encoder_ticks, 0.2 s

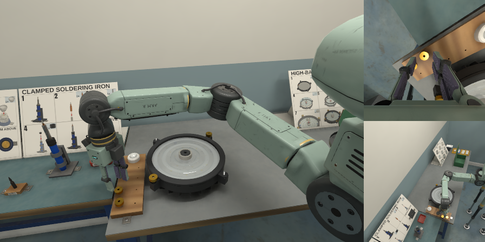R joints -16 101 -84 89 -80 96 49, 490 482 74, 0 0 -100, 84 -54 1, 39. Torso joints 588. Base. Camera 51 324 493, 88 -11 -47, -14 -99 -4
1867,3192,1091,3064,1142,3143,2605,39,588,0,0,2048

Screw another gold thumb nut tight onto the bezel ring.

1868,3188,1089,3063,1141,3140,2602,39,588,0,0,2048
